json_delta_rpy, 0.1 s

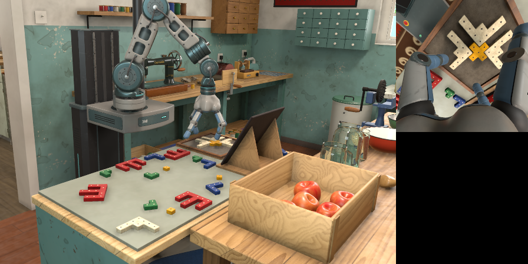R 413 96 79, 1 0 -100, 100 2 1, 85, tips 0 -52 157, 124 0 139, 0 52 158, -124 0 139. Base. Camera 1306 -1052 507, -61 74 -28, 77 64 3

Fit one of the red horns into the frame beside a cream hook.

{"arm": {"position": {"x": -7.0, "y": -21.5, "z": -0.3}}}
